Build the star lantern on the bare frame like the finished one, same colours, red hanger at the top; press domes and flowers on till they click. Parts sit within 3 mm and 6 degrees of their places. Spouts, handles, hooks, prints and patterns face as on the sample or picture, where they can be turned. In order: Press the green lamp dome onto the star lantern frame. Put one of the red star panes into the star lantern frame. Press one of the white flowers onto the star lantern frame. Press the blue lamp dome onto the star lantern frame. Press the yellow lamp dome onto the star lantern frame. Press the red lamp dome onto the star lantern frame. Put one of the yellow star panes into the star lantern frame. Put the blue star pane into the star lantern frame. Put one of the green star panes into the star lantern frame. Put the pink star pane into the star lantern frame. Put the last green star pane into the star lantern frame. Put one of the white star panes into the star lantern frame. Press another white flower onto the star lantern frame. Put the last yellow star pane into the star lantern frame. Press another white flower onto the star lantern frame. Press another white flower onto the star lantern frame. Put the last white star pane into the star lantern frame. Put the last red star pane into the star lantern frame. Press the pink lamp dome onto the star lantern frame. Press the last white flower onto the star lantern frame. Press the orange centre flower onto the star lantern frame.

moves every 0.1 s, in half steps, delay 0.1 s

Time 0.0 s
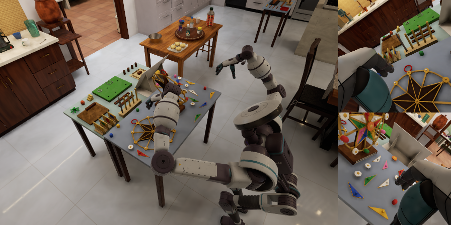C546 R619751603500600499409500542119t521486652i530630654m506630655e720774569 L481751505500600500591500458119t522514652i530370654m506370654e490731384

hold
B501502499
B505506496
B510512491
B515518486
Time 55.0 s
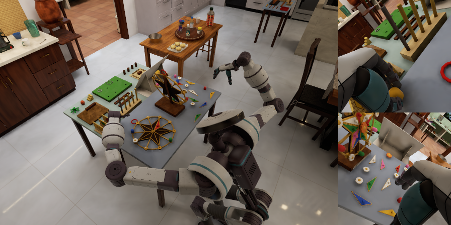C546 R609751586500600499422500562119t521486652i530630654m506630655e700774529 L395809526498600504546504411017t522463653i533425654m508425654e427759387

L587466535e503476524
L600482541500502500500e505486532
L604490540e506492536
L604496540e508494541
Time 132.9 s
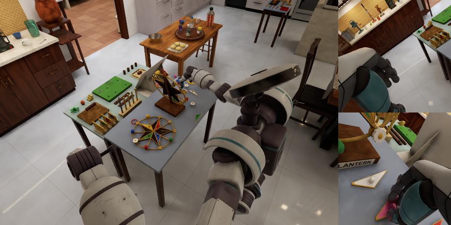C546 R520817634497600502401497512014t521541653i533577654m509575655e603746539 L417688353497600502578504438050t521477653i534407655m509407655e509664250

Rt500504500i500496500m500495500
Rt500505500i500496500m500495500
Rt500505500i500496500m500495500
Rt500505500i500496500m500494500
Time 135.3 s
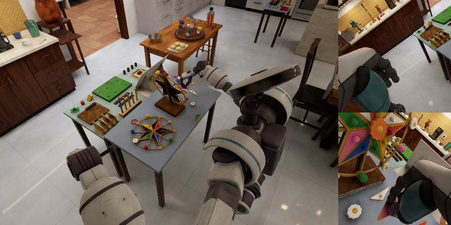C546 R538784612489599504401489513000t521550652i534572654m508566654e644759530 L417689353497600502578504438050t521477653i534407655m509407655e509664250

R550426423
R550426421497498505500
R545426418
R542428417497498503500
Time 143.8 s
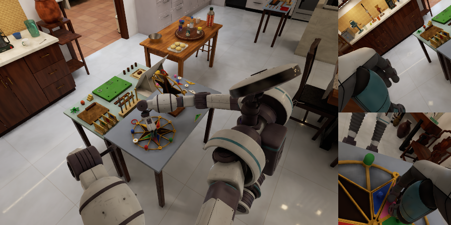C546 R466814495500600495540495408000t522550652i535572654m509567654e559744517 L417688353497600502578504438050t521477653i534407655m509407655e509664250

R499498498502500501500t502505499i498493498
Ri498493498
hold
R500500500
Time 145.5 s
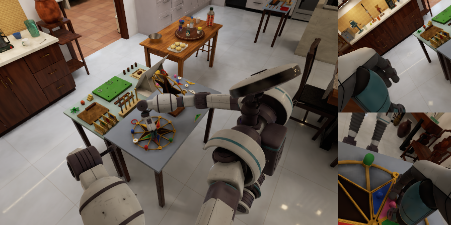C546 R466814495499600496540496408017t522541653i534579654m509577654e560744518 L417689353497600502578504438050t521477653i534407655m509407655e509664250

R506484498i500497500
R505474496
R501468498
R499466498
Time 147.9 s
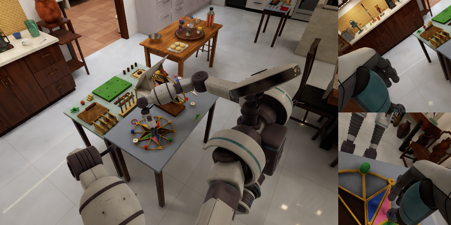C546 R467805494499600496540497408015t522540653i534576654m509576654e554710531 L417689353497600502578504438050t521477653i534407655m509407655e509664250

R501500502
Re494482500
hold
hold
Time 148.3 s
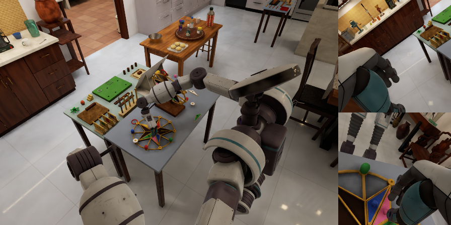C546 R467805495499600495539496408015t522540653i534576654m509576654e552705531 L417689353497600502578504438050t521477653i534407655m509407655e509664250

R499500498
R501500498t500498500i500502500m500502500
R513488488504506501500t500495500i500504500m500504500
R531470476509512503500
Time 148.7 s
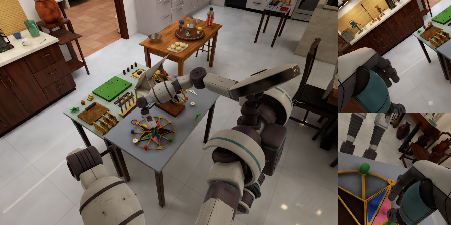C546 R468805494499600496538497408019t522538653i534578654m509578654e553705532 L417689353497600502578504438050t521477653i534407655m509407655e509664250

R555456467514522504500e565440556
R578448460514530504500e581426562
R592452466511538503500e591426561
R594458480509540502500e594434556
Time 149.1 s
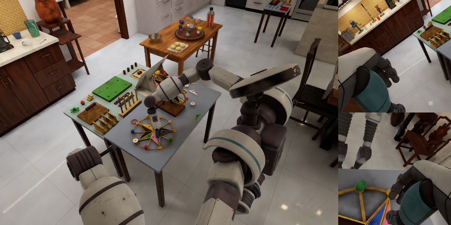C546 R481795487496600507519508402024t522536653i534580654m509580654e568690543 L417688353497600503578504438050t521477653i534407655m509407655e509664250

R595470497506540498500e596446551
R595476510502540499500e601456545
R592480523499542498500e610462540
R595486530498542499500e615470535
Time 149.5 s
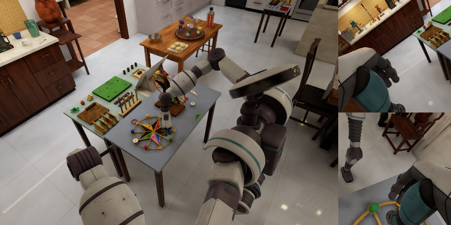C546 R501790489499599512491512401024t522536653i534580654m509580654e588680553 L417689353497600503578504438050t521477653i534407655m509407655e509664250

R596494536498542499500e619478529
R595496541496540499500e626484525
R591498546496540499500e642508521
R592504550496540499500e648522513
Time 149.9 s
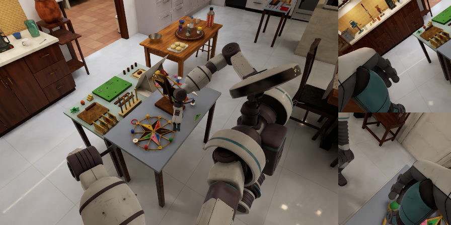C546 R520789497502600509462510408024t522536653i534580654m509580654e614677558 L417689353497600503578504438050t521477653i534407655m509407655e509664250

R592510556496540501500e653528503
R587510562497540503500e656532491
R586518571497540503500e651530482
R580520581497540503500e641520475
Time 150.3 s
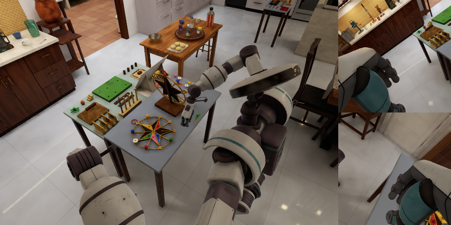C546 R538791510503600506438506422024t522536653i534580654m509580654e646683558 L417688353497600503578504438050t521477653i534407655m509407655e509664250

R572526589495538504500e621514471
R564530596495536504500e602512470
R555534601497534505500e581512472
R550536604497532505500e565512474
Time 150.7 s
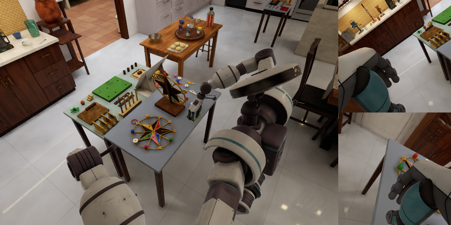C546 R552797529501600502419502441024t522536653i534580654m509580654e668686552 L417689353497600502578504438050t521477653i534407655m509407655e509664250

R543536604497530505500e550512479
R539538603497528505500e535512483
R531540583499522504500e520512490
R519530563501516504500e509506495
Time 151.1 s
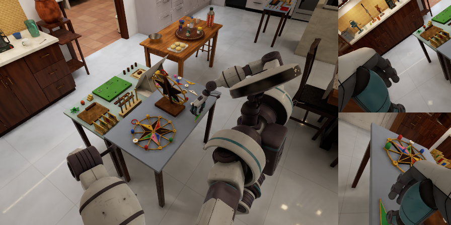C546 R560804549497600499409497458024t522536653i534580654m509580654e676689548 L417688353497600502578504438050t521477653i534407655m509407655e509664250

R510522533
R504510513
R498500501
hold
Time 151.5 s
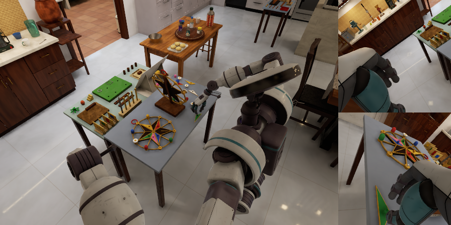C546 R561807554497600500408497461024t522536653i534580654m509580654e676689548 L417689353497600502578504438050t521477653i534407655m509407655e509664250

hold
hold
R500516500
R500532500
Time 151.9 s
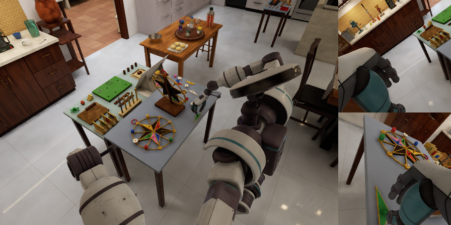C546 R561808553497600500408497461024t522536653i534580654m509580654e676689548 L417688353497600502578504438050t521477653i534407655m509407655e509664250

R500540500
R500536500
R500530500
R500522500
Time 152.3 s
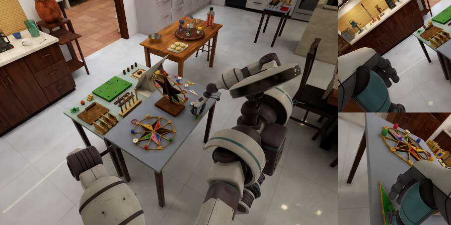C546 R561816553497600500408497461024t522536653i534580654m509580654e672692550 L417689353497600502578504438050t521477653i534407655m509407655e509664250

R498510501
hold
hold
Rt500501500i500499500m500499500
Rt500505500i500496500m500496500
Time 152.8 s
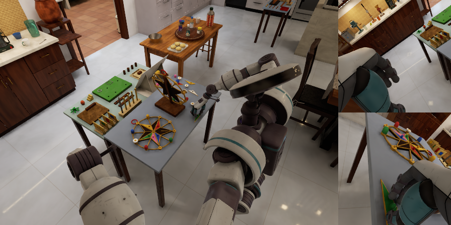C546 R561817553497600500408497461024t522535653i534580654m509580654e672693550 L417689353497600502578504438050t521477653i534407655m509407655e509664250

Ri500496500
Ri500495500m500496500
R500502500t500504500i500495500m500496500
Rt500504500i500495500m500496500
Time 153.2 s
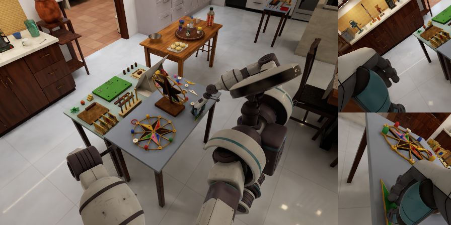C546 R561817553497600500408497461014t522540653i534574655m509575654e672693550 L417689353497600502578504438050t521477653i534407655m509407655e509664250

Rt500504500i500495500m500496500
Rt500504500i500495500m500496500
Rt500504500i500495500m500496500
Rt500505500i500499500m500496500
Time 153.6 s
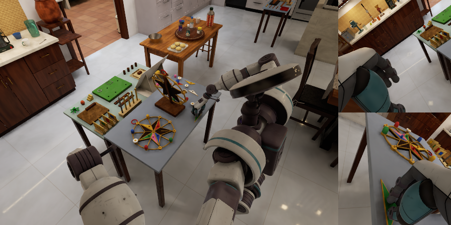C546 R561817553497600500408497461005t522544653i534569655m509570654e672693550 L417689353497600502578504438050t521477653i534407655m509407655e509664250

Rt500499500m500495500
Rt500502499i499497499m500500499
Rt500506498i499495499m500499499
Rt501511497i499494498m500498498
Rt501512497i499494498m500496499
Rm500496498
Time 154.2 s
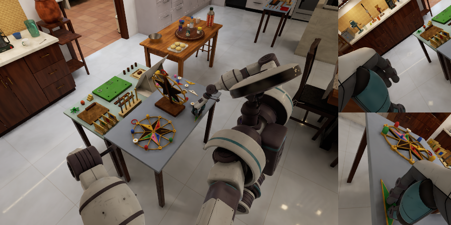C546 R561817553497600500408497461001t522546653i534567655m509568654e672693550 L417688353497600502578504438050t521477653i534407655m509407655e509664250

Ri498494498
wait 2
R499486498
R498466494500498500500
R496438478502490499500e519476494
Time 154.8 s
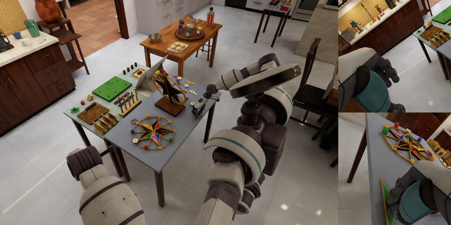C546 R561814553497600500408497460001t522546653i534567655m509568654e673692549 L417689353497600502578504438050t521477653i534407655m509407655e509664250

R491420457501478498500e517472495
R483412430502464493500e502472501
R473412408503452491500
R462426392505442490500
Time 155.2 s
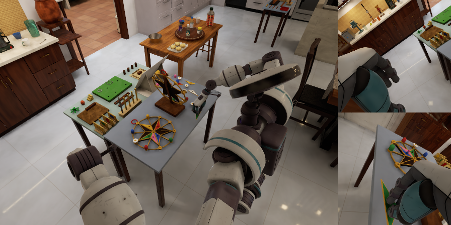C546 R558797540500600502420501441001t522546653i534567655m509568654e674686549 L417688353497600502578504438050t521477653i534407655m509407655e509664250

R451436389507436489500
R441452392506434492500e388480537
R432464397504432493500e361478539
R423476402505430494500e343484534
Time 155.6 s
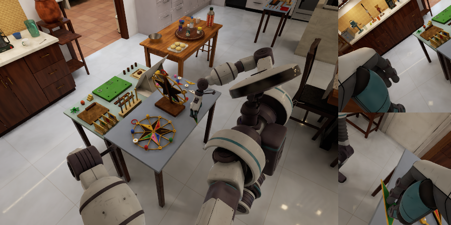C546 R547786519502600508454508412001t522546653i534567655m509568654e654682556 L417688353497600502578504438050t521477653i534407655m509407655e509664250

R417488410505430494500e331492527
R410494420503432497500e325496514
R406502430501432498500e323502502
R401506442500432500500e327508486
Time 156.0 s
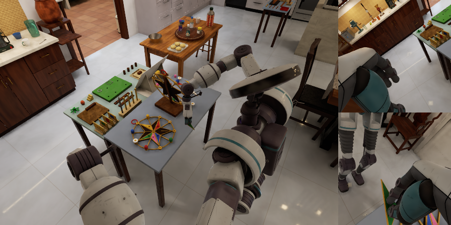C546 R529785502500599512501512401001t522546653i534567655m509568654e619682559 L417688353497600502578504438050t521477653i534407655m509407655e509664250

R400514452500432500500e330516475
R394520467498432499500e337522463
R392530480495432497500e340532453
R385536501495434497500e349536442
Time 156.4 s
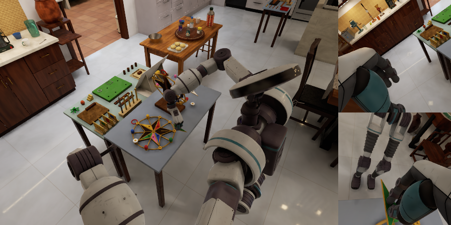C546 R507789494496600508548509413001t522546653i534567655m509568654e585686552 L417688353497600502578504438050t521477653i534407655m509407655e509664250

R387546519494436493500e354544430
R389556541491440492500e364552421
R397562555491446490500e374556414
R424566552495460491500
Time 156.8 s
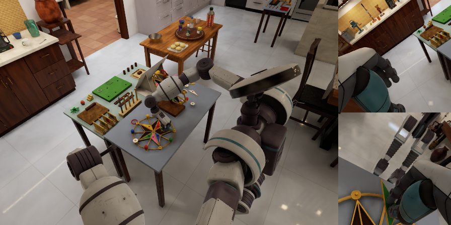C546 R485799500500600499581499441001t522546653i534567655m509568654e557697536 L417689353497600502578504438050t521477653i534407655m509407655e509664250

R449560540500474494500
R478550525501488498500
R494538514
R502520508
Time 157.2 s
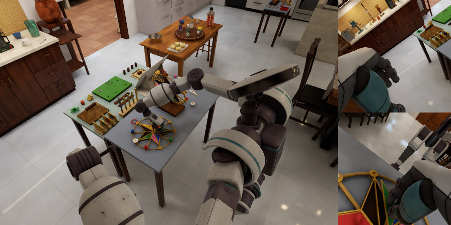C546 R478810505504600497587495451001t522546653i534567655m509568654e548706526 L417689353497600502578504438050t521477653i534407655m509407655e509664250

hold
R501502502502500501500
R501502502
R501502502502500501500
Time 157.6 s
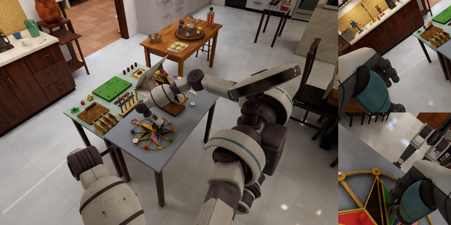C546 R479811505503600498587496451001t522546653i534567655m509568654e548706526 L417689353497600502578504438050t521477653i534407655m509407655e509664250

R502504501502500506500
R504506501500498513500
R507508502e517492516
R504508501499500504500
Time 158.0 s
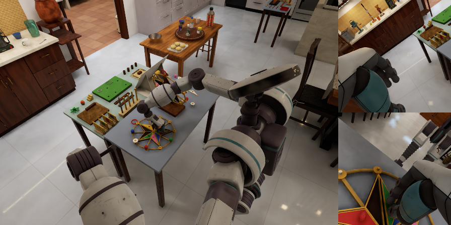C546 R479812506497600498588502452001t522546653i534567655m509568654e551705529 L417688353497600502578504438050t521477653i534407655m509407655e509664250

R504506501
R509504502
R511502503
R509502503
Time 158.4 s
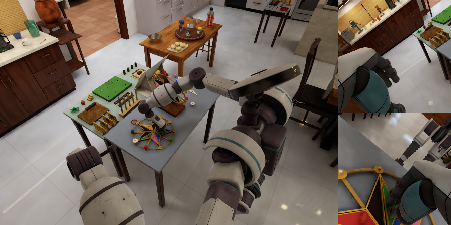C546 R480813506497600498587502451001t522546653i534567655m509568654e552705530 L417689353497600502578504438050t521477653i534407655m509407655e509664250

R504506501501500496500
R496508499500500492500t500509497i499495498m499497499
R491510498500500492500t500507498m499498500
R491510498500500494500
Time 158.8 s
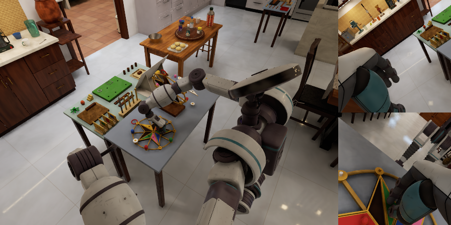C546 R481814506501600498587498451001t521546653i534567655m509568654e550707528 L417689353497600502578504438050t521477653i534407655m509407655e509664250

R493506498m500498499
R504500501501500502500m500497498
Rt501507498
R502500501
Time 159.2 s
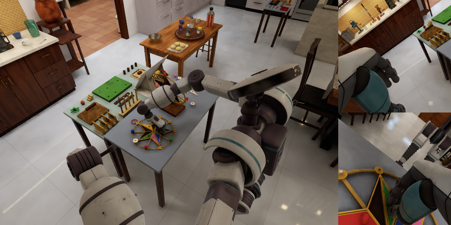C546 R481814506501600499587498451000t521547653i534568655m508568654e550707528 L417689353497600502578504438050t521477653i534407655m509407655e509664250

hold
hold
hold
Rt501506498i499496499m500498499
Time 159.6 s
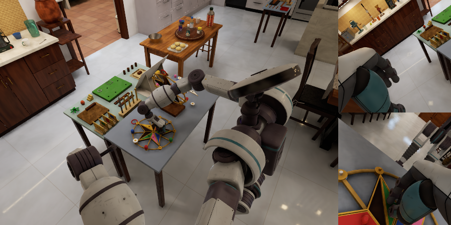C546 R480814506501600499587498451000t521547653i534568655m508568654e549707528 L417689353497600502578504438050t521477653i534407655m509407655e509664250

Rt501501499i499500499m500502500
Rt500495500i500506499m501507500
Rt500493501i500508500m501508501
Rt500493501i500507500m500507501
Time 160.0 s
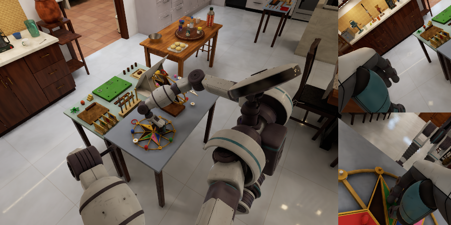C546 R480814506501600498587498451010t521543653i534573654m509574654e549707528 L417688353497600502578504438050t521477653i534407655m509407655e509664250

hold
Ri500501500m500501500
hold
R500494500
R502480499
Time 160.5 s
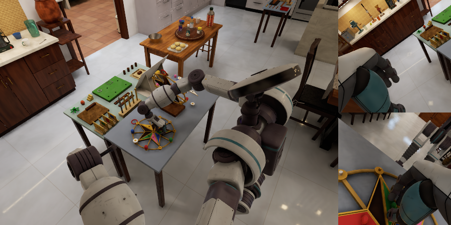C546 R480814506501600499587498451016t521540653i534577655m509577655e550707528 L417689353497600502578504438050t521477653i534407655m509407655e509664250

R509460495501502502500t500496500i500503500m500503500
R526440488501504504500i500504500
R547428482501508504500m500503500e555444553
R570422477504514505500e575434563
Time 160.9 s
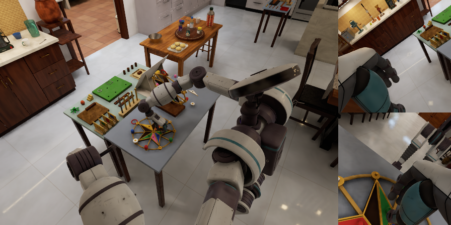C546 R484805504499600500586500450023t521536653i534580654m509579655e556699535 L417689353497600502578504438050t521477653i534407655m509407655e509664250

R589426476504520507500e593436568
R600430477504524507500e607444566
R604436484504526507500e616452560
R607442494504530505500e624456553
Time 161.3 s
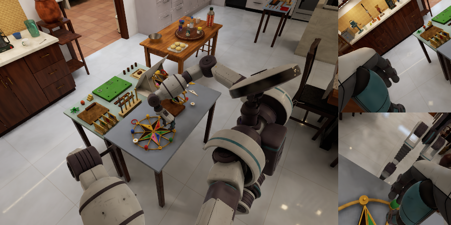C546 R501790500494600505578508438024t521535653i534580655m509580655e577687548 L417689353497600503578504438050t521477653i534407655m509407655e509664250

R611452507502532506500e631462549
R613460521501536504500e642470542
R610470534503538503500e648480534
R604474548502540501500e649484523
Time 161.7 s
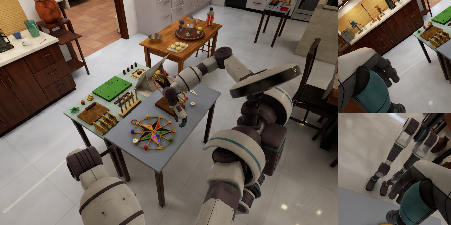C546 R523781502491599510561513422024t521535653i534580655m509580655e605680557 L417689353497600503578504438050t521477653i534407655m509407655e509664250

R599486558502542501500e648492515
R587490568502542501500e643496506
R580496574502542501500e630500495
R571500579502540499500e622502489
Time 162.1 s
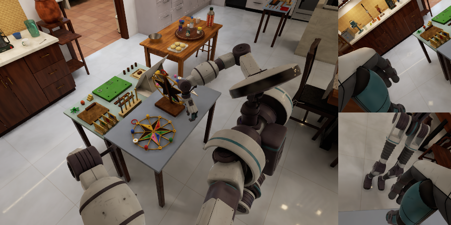C546 R542777515492599515536516408024t521535653i534580655m509580655e635679559 L417689353497600502578504438050t521477653i534407655m509407655e509664250

R564504583504540499500e613504486
R555508588504540501500e599506483
R548510592504542501500e584506481
R540510594506542500500e568506482
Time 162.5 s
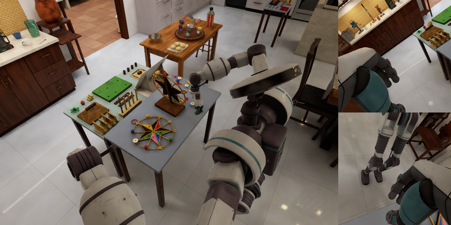C546 R555778533496598518508519402024t521535653i534580655m509580655e656680556 L417689353497600502578504438050t521477653i534407655m509407655e509664250

R533510599506540498500e552506485
R528516600506540498500e538506489
R520516603504540501500e527506492
R515520606504540501500e515506495
